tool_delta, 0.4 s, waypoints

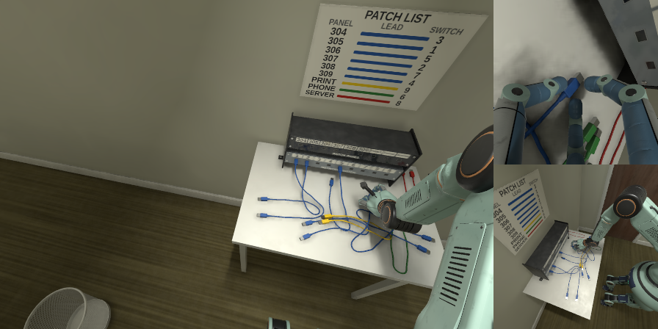R 493 733 418, 26 70 66, 93 -36 2, 24, tips 0 -20 146, 17 10 147, -17 10 146. Base. Camera 758, 0 78 62, 100 0 0

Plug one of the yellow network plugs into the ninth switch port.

R499499508500500500501t500499500i500500500m500500500 B500500500
